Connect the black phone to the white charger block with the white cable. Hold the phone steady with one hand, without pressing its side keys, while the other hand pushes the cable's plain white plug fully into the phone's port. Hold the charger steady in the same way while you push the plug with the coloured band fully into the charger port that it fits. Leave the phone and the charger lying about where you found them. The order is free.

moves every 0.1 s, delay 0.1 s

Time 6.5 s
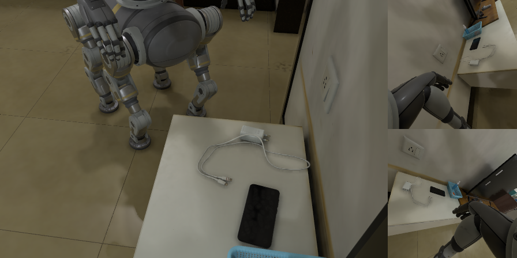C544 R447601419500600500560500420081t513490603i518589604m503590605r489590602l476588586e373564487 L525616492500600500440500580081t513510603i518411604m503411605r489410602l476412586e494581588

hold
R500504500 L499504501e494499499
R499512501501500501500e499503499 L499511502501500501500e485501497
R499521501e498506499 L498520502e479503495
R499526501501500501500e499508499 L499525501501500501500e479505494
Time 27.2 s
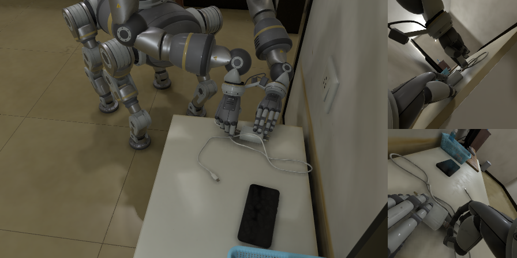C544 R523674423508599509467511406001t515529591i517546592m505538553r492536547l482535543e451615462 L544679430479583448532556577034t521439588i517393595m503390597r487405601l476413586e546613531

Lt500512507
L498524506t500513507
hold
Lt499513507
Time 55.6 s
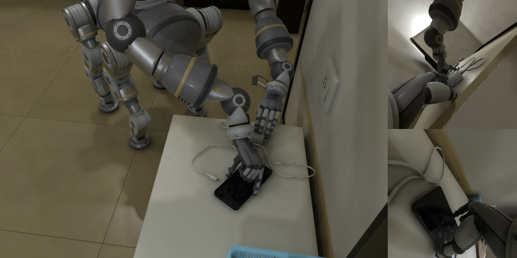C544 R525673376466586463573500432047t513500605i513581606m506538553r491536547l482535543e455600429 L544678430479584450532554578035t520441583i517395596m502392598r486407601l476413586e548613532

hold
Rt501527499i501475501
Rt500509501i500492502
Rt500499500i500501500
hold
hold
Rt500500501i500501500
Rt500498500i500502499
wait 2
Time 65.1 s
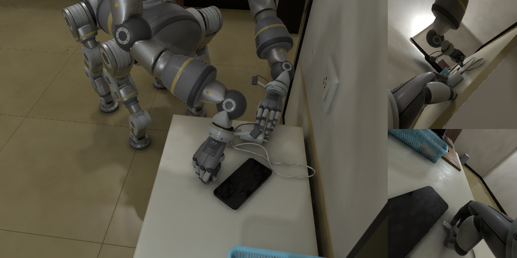C544 R506676382500600500442500419001t514528591i515547592m505536562r492534555l483533550e457608442 L544678430479584450532554578035t520441583i517395596m502392598r486407601l476413586e548613531

Rt501503498i501496498
R500504500t502513492i503488491m500500498r500500498l500500498
Rt503521485i505481483m500500497
Rt504524483i506479482r500500497l500500498
R500504499t504525482i506478481m500500497l500500498
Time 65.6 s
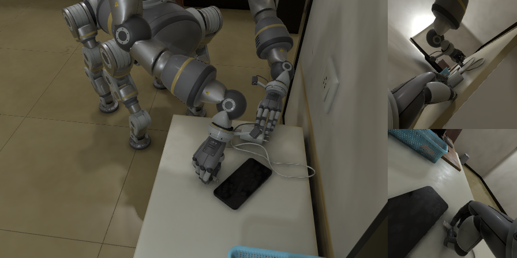C544 R506676382500600500442500419001t515528591i515547592m505536560r492534554l483533548e457608442 L544678430479584450532554578035t520441583i517395596m502392598r486407601l476413586e548613531

Rm500500497r500500498
Rr500500498l500500498
R500505499m500500497r500500498
hold
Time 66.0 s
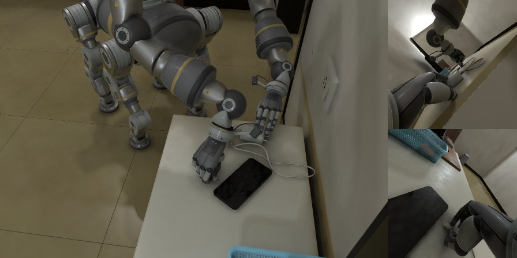C544 R506676382500600500442500419001t515528591i515547592m505536557r492534551l482533546e457608442 L544678430479584450532554578035t520441583i517395596m502392598r486407601l476413586e548613531

Rm500500497r500500498l500501498
hold
hold
R500500500t504525480m500501499r500501498l500501499
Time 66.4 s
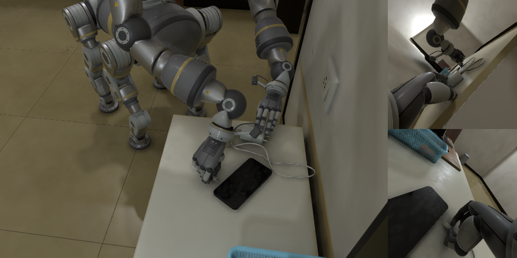C544 R506676382500600500442500419001t515528592i516547592m506537554r492534549l482534544e457608442 L544678430479584450532554578035t520441583i517395596m502392598r486407601l476413586e548613531

R500495500
R500490499t503526479i505479483m500501499l500501499
R501490499i504483489r499501499
R501495499t504524482i501490500
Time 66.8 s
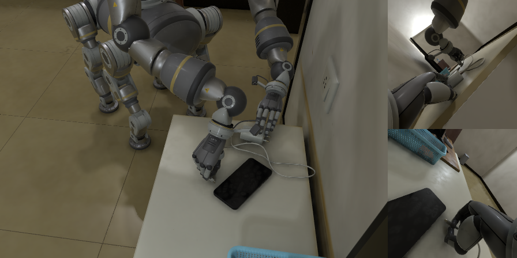C544 R506673382500600500442500419000t515536588i520531577m506538553r492535547l482535543e455608443 L544678430479584450532554578035t520441583i517395596m502392598r486407601l476413586e548613532

Rt505522484i500493504r500501499
Ri501493502
Rt507522481i501493497r500501500
Rt508522480i502493494
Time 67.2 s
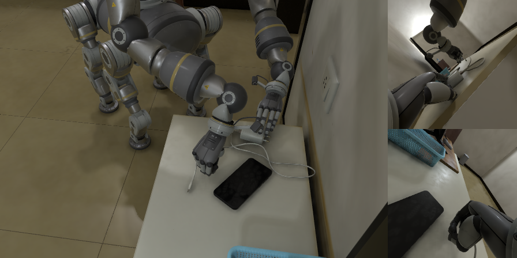C544 R506671382500600500442500419000t511539590i519529583m506538553r492536547l482535543e455608442 L544678430479584450532554578035t520441583i517395596m502392598r486407601l476413586e548613532

Rt503498500i497514509m500500501r500500501
Ri497514509m500499504r500499504l501499503
Rm500499506r500498505l501498505
Rm500499506r500498506
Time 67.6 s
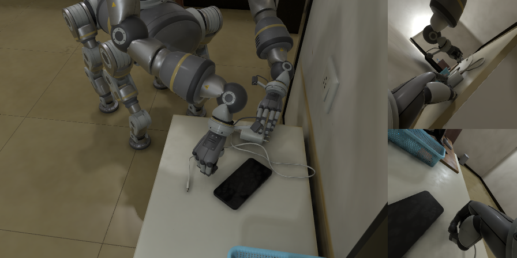C544 R506671382500600500442500419000t510539591i518532584m506537555r492535549l482534544e455608442 L544678430479584450532554578035t520441583i517395596m502392598r486407601l476413586e548613532

Rm500500505l500499504
Rr500500503
Rm500500502
Rl500500501
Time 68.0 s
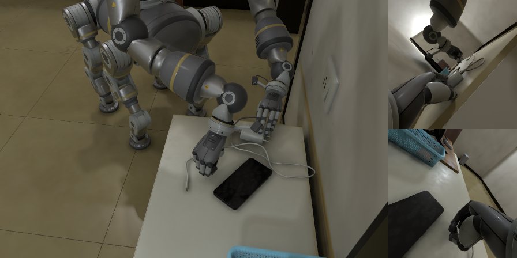C544 R506671382500600500442500419000t510539591i518533584m506537561r492534554l482533549e455608442 L544678430479584450532554578035t520441583i517395596m502392598r486407601l476413586e548613532

Rr500500501
Rm500500501
hold
hold
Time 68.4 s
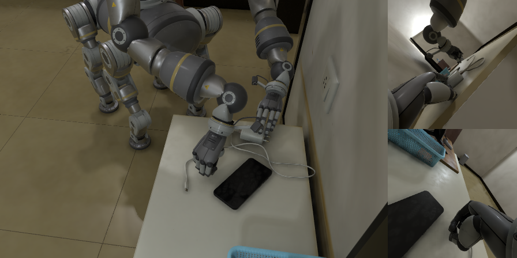C544 R506671382500600500442500419000t510539591i518533584m506536562r492534555l482533550e455608442 L544678430479584450532554578035t520441583i517395596m502392598r486407601l476413586e548613532

hold
hold
hold
hold
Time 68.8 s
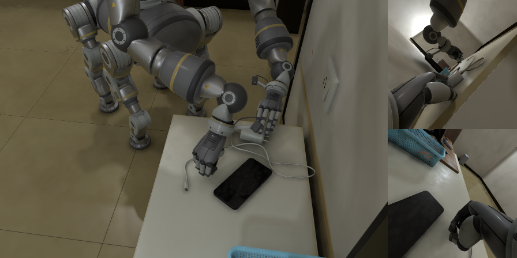C544 R506671382500600500442500419000t510539591i518533584m506536562r492534555l482533550e455608442 L544678430479584450532554578035t520441583i517395596m502392598r486407601l476413586e548613532

hold
hold
hold
hold
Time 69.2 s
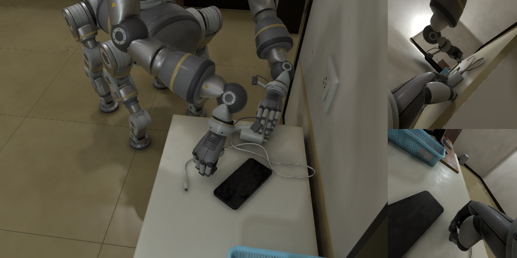C544 R506671382500600500442500419000t510539591i518533584m506536562r492534555l482533550e455608442 L544678430479584450532554578035t520441583i517395596m502392598r486407601l476413586e548613532

hold
hold
hold
hold
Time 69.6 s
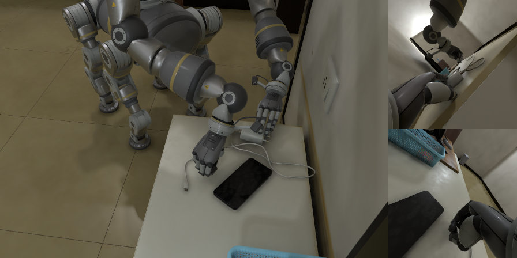C544 R506671382500600500442500419000t510539591i518533584m506536562r492534555l482533550e455608442 L544678430479584450532554578035t520441583i517395596m502392598r486407601l476413586e548613532

hold
hold
hold
hold
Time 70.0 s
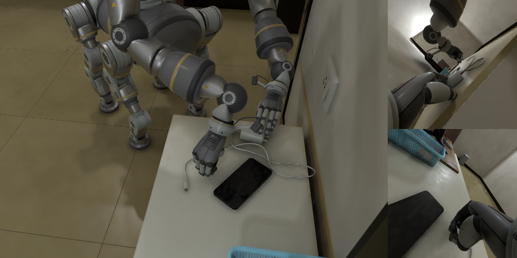C544 R506671382500600500442500419000t510539591i518533584m506536562r492534555l482533550e455608442 L544678430479584450532554578035t520441583i517395596m502392598r486407601l476413586e548613531

hold
hold
hold
hold
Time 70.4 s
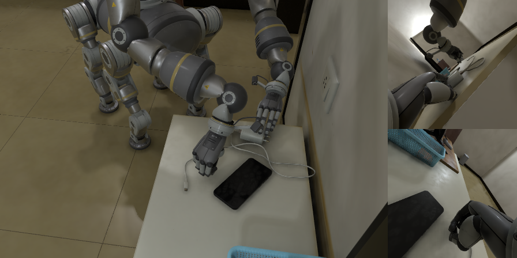C544 R506671382500600500442500419000t510539591i518533584m506536562r492534555l482533550e455608442 L544678430479584450532554578035t520441583i517395596m502392598r486407601l476413586e548613531

hold
hold
hold
hold
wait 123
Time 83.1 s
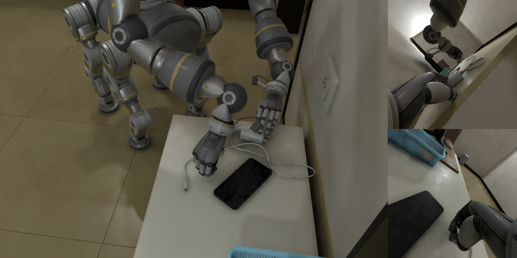C544 R506671382500600500442500419000t510539591i518533584m506536562r492534555l482533550e455608442 L544678430479584450532554578035t520441583i517395596m502392598r486407601l476413586e548613531

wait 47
R495502497500509500500
R489501496500518500500t504495500i497513508
R487501495501522501500t503489501i496519508
R487501495501522501500t503485500i497521507
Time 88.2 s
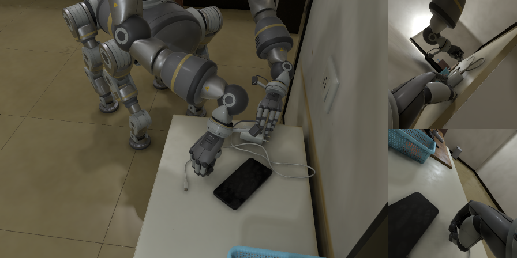C544 R502671381500600500426500432000t509536591i518536585m506536562r492534555l482533550e458607442 L544678430479584450532554578035t520441583i517395596m502392598r486407601l476413586e548613531

R488501495500522501500t503486500i496521507
R487502495500522501500t503492499
R487503495500522500500
R487503495500522500500
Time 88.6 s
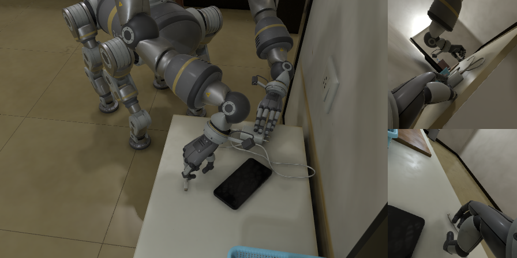C544 R497671379500600500408500460011t514523591i514556592m506536562r492534555l482533550e463606441 L544678430479584450532554578035t520441583i517395596m502392598r486407601l476413586e548613532

R487504494500522501500
R488505495500521501500
R488505495500521500500
R488505495501520500500
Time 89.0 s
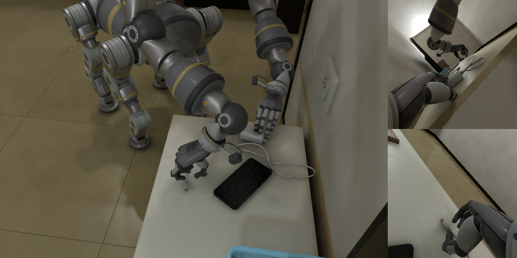C544 R491671377500600499400500491011t514522590i514556592m506536562r492534555l482533550e467603437 L544678430479584450532554578035t520441583i517395596m502392598r486407601l476413586e548613532

R493504496501513500500
hold
hold
R500502499500500501500
hold
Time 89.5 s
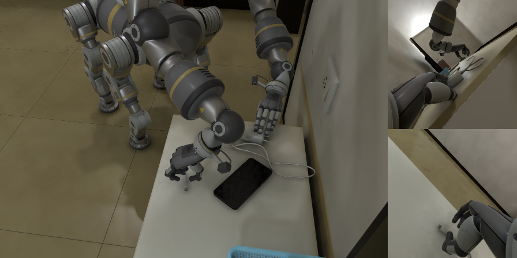C544 R489672376500600500400500502011t514522590i514556592m506536562r492534555l482533550e469601435 L544678430479584450532554578035t520441583i517395596m502392598r486407601l476413586e548613531

R501504499500500501500
R502509500500499506500
R502514500500499511500
R501514500501499509500
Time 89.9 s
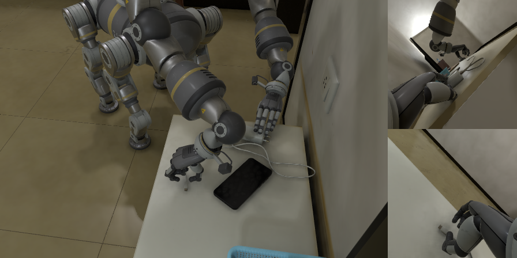C544 R489674377492600500400492502012t514522590i514556592m506536562r492534555l482533550e475597432 L544678430479584450532554578035t520441583i517395596m502392598r486407601l476413586e548613531

R500510499
R500507500
hold
hold
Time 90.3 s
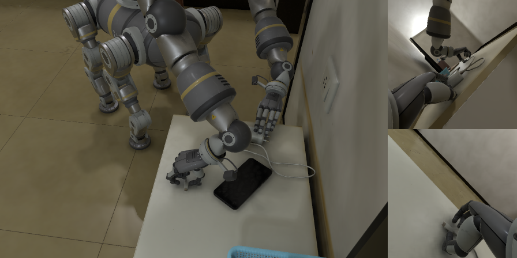C544 R489676377489599500401489501012t514522590i514556592m506536562r492534555l482533550e479592429 L544678430479584450532554578035t520441583i517395596m502392598r486407601l476413586e548613531

hold
R500503499t501503500i501496500
Rt501505500i501494500
hold
Rt500503500i501494500
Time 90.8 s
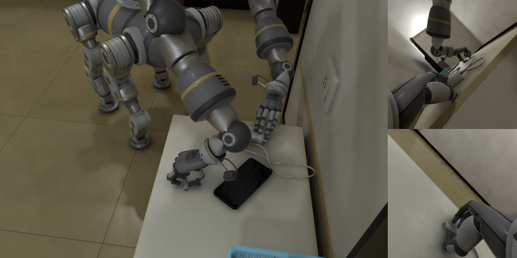C544 R489677377489599500401489501006t515525591i515552592m506536562r492534555l482533550e480592429 L544678430479584450532554578035t520441583i517395596m502392598r486407601l476413586e548613531

Ri501494500
Rt500501500i501494500
Rt500502500i501494499
Rt500500499i500498499
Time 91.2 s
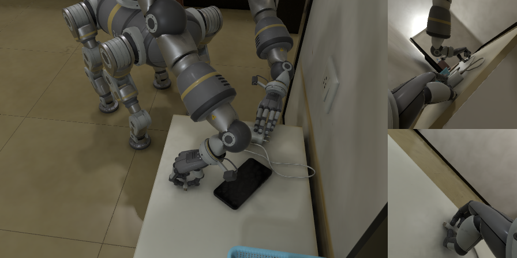C544 R489676377489599500401489501001t515527591i516546593m506536562r492534555l482533550e480592429 L544678430479584450532554578035t520441583i517395596m502392598r486407601l476413586e548613531

Rt500502498i500498498m500500498r500500498l500500499
Rm500500497l500500498
Rt500504499i500497499r500500497
Rm500500497l501500498
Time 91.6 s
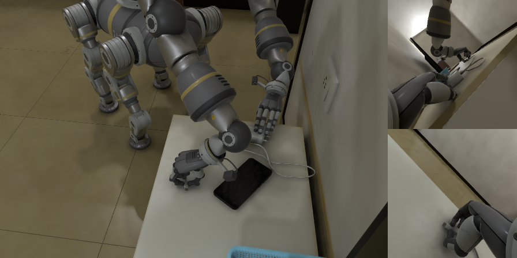C544 R489677377489599500401489501001t514527590i516545592m506536560r492534553l482533548e479592429 L544678430479584450532554578035t520441583i517395596m502392598r486407601l476413586e548613531

hold
Rr500501498l500501498
hold
R501504499500500498500
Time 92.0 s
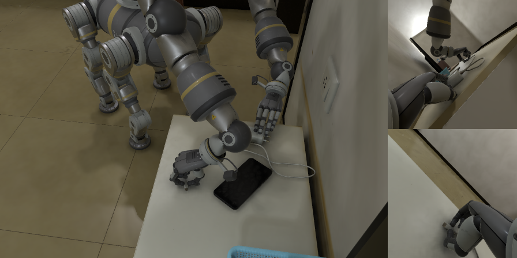C544 R489677377489599500401489501001t514527591i516545592m506537558r492535551l482534546e479592429 L544678430479584450532554578035t520441583i517395596m502392598r486407601l476413586e548613531

R500505499500500494500
R499505500500500492500
R499506500501500492500
R500506500501500495500
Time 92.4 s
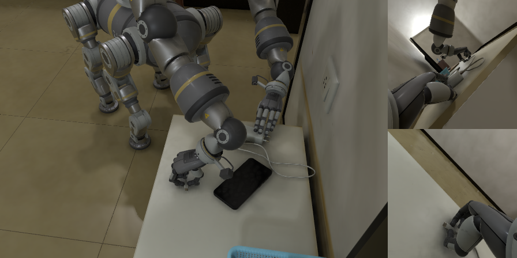C544 R489677377499600500400499501001t514527591i516545592m506537558r492535551l482534546e472599433 L544678430479584450532554578035t520441583i517395596m502392598r486407601l476413586e548613531

hold
R501505500500500499500
hold
hold
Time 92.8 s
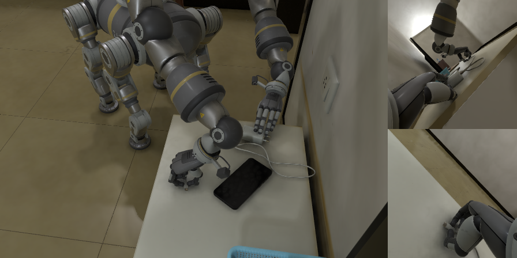C544 R489677377501600499400501501001t514527590i516545592m506537558r492535551l482534546e471600434 L544678430479584450532554578035t520441583i517395596m502392598r486407601l476413586e548613531

hold
R500500498501498500500t501505498i500496498m500500499
R500495496501496499500i501496498m500500498r500500499l500500499
R499495495501490498500r500501498
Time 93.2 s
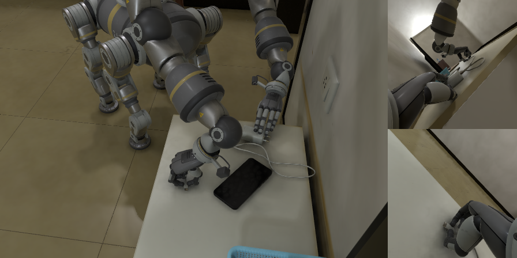C544 R489676376502600500400502499001t514527591i516545592m506537557r492535551l482534546e469601435 L544678430479584450532554578035t520441583i517395596m502392598r486407601l476413586e548613532

R498498494501484496500m500500498l500501498e477510506
R498501492502480494500m500501498
R499501492503480494500r500500499
R500502492502480494500
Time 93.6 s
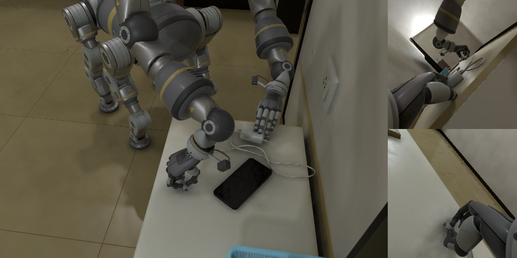C544 R488674374509600504404510473001t515527591i516545592m506537555r492536549l482535544e460604437 L544678430479584450532554578035t520441583i517395596m502392598r486407601l476413586e548613531

R499502492502480494500
R500502493502480496500
R502502494502480497500
R502503495502479498500
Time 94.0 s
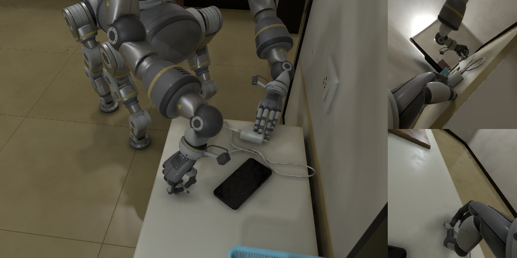C544 R488674371514599510417517446001t515527591i516545592m506538554r492536548l482535544e452606438 L544678430479584450532554578035t520442583i517395596m502392598r486407601l476413586e548613531

R502503495502479498500
R502504496503480498500
R503504497503480499500
R503503496502479499500
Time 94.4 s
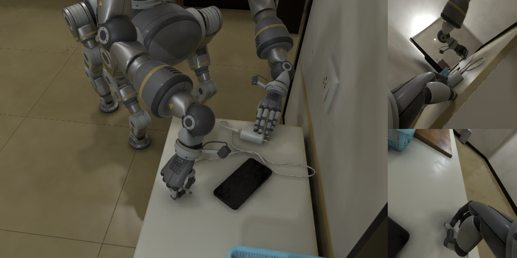C544 R489674370512598517438521425001t515527591i516545592m506538554r492536548l482535544e447606437 L544678430479584450532554578035t520442583i517395596m502392598r486407601l476413586e548613531

R504503497502479498500
R504504497501480499500e487497495
R504505498500480500500
R504505499496481501500
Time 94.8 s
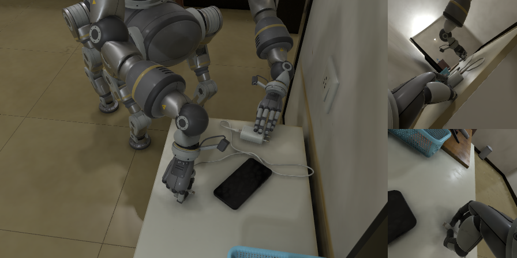C544 R491675369506598520467521408001t515527591i516545592m506538554r492536548l482535544e442605436 L544678430479584450532554578035t520442583i517395596m502392598r486407601l476413586e548613531

R506506501492482501500
R507507501490482502500
R507508501491483502500
R504506501494490502500
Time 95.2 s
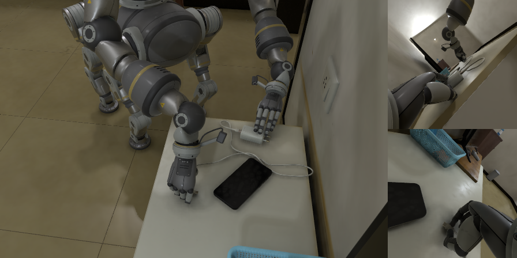C544 R493677369501600509488509401001t515527591i516545592m506538554r492536548l482535544e438605437 L544678430479584450532554578035t520442583i517395596m502392598r486407601l476413586e548613531

hold
hold
Rt501506497i500497499
Rt501504498
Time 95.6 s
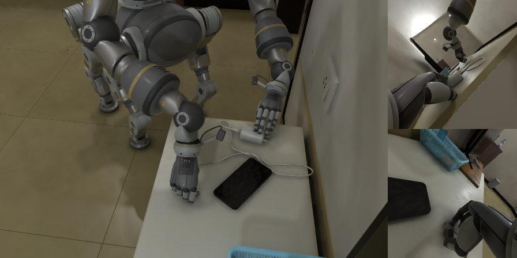C544 R493677369500600507491507401001t515527591i516545592m506538554r492536548l482535544e438606438 L544678430479584450532554578035t520441583i517395596m502392598r486407601l476413586e548613531

Rt500501500i500499500
Rt500499500i501500500
Ri501501500
Rt500499499i500501499
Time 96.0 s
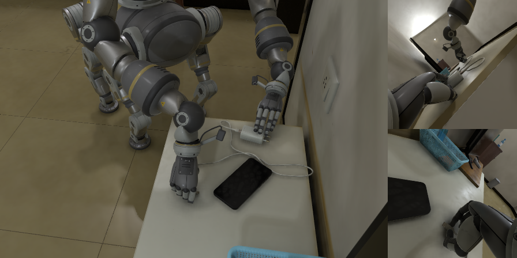C544 R493677369500600507491507401003t515526591i516546592m506538554r492536548l482535544e438606438 L544678430479584450532554578035t520441583i517395596m502392598r486407601l476413586e548613531

Rt500499500i500502500
Rt500497500i499503500
Rt500494500i499508500m500499502r500500502l500500501
Rt499494501i498509500m500499505r500498503
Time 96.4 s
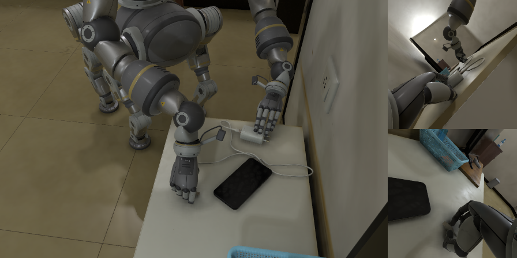C544 R493677369500600507491507401007t515523591i516549592m506537555r492535549l482535544e438606438 L544678430479584450532554578035t520441583i517395596m502392598r486407601l476413586e548613531

Rt500497500m500500505l501498503
Rt500501500i499504500m499500505r500498503l500499503
Rr500499503
Rm500500502r500500502l501499502
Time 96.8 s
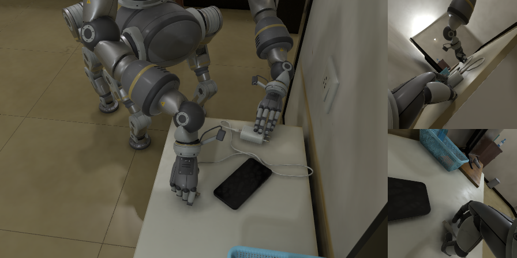C544 R493677369500600507491507401013t514521591i514557592m505537561r492533553l482534547e438606438 L544678430479584450532554578035t520441583i517395596m502392598r486407601l476413586e548613531

Rm500500501r500501503l501499503
Rm500500501
R501503500497500500500
R501503500494499501500
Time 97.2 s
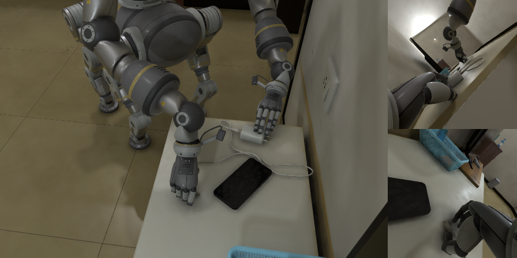C544 R493677369500600505491505401012t514522591i514557592m505537562r492534555l482533550e437606438 L544678430479584450532554578035t520442583i517395596m502392598r486407601l476413586e548613531

R501503500492499501500
R500502500492500501500
hold
R501503499
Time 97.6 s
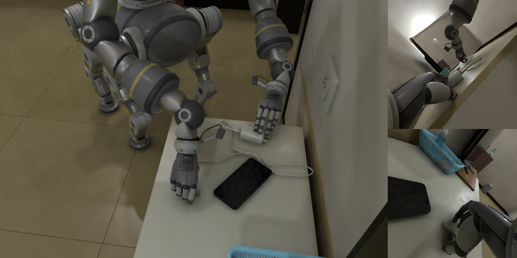C544 R493677369499600495491495401012t514522591i514557592m505537562r492534556l482533550e437607441 L544678430479584450532554578035t520441583i517395596m502392598r486407601l476413586e548613531

R501503499500500500500
hold
R500503500500501500500
R500503499500505500500
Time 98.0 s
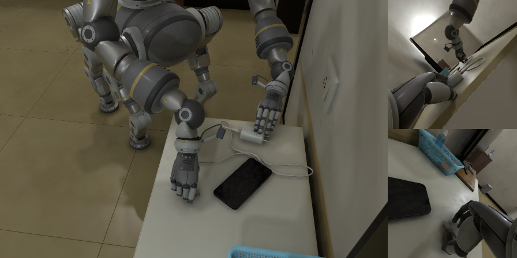C544 R493677369499600494491494401012t514522591i514557592m505537562r492534556l482533550e437607441 L544678430479584450532554578035t520441583i517395596m502392598r486407601l476413586e548613531

R501503500500510500500
R502503499499512500500
R501503499499512500500
R501504499499509500500
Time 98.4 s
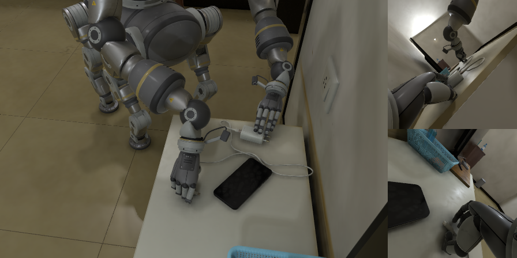C544 R493677369498600493475493403012t514522591i514557592m505537562r492534556l482533550e441608442 L544678430479584450532554578035t520442583i517395596m502392598r486407601l476413586e548613531

R501505500500506500500
hold
hold
R500504499
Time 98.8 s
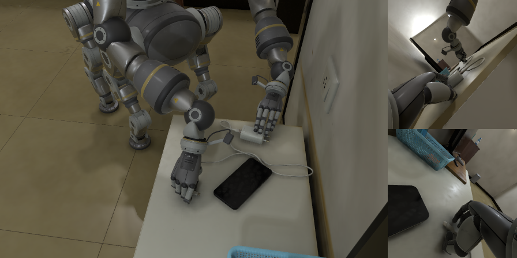C544 R493677369498600493470493405012t514522590i514557592m505537562r492534556l482533550e443608443 L544678430479584450532554578035t520442583i517395596m502392598r486407601l476413586e548613531

hold
Rt500501500i500498499
Rt500504500i501495499
Ri501495500
Ri500495500
Ri500495500
Rt500502501i500495500
